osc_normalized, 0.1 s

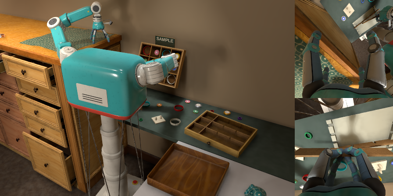R 275 17 91, -1 -1 -100, 89 45 -2, 5, tips 0 -9 122, 10 0 123, 0 9 122, -10 0 122. L 386 289 461, 0 0 -100, 0 -100 0, 126, tips 0 73 123, 73 0 123, 0 -73 123, -73 0 123. Base. Camera -1083 -797 1021, 78 38 -50, 43 -90 -2

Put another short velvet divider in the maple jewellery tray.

[0.042, -0.138, 0.000, -0.008, -0.001, -0.088, 1.00, 0.000, 0.000, 0.000, 0.000, 0.000, 0.000, 0.000, 0.000, 0.000, 0.000, 0.000, 0.000, 0.000, 0.000, 0.000, 0.000, 0.000, 0.000, -1.00, 0.000, 0.000, 0.000, 0.000, 0.000, 0.000, 0.000, 0.000, 0.000, 0.000, 0.000, 0.000, 0.000, 0.000, 0.000]
